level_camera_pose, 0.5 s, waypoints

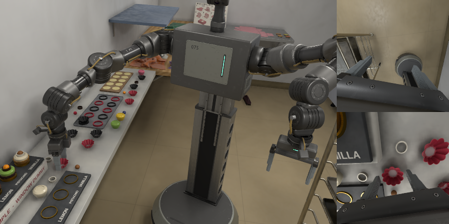R -394 767 959, 0 100 0, -4 0 100, 70. L 421 599 740, 0 100 0, -88 0 47, 110. Base. Camera 1644, 3 47 88, 100 -6 0
R401692490500600500496500600070 L605650435500600500412500547110 B500500500

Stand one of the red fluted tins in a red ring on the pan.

R401692490500600500506500600049
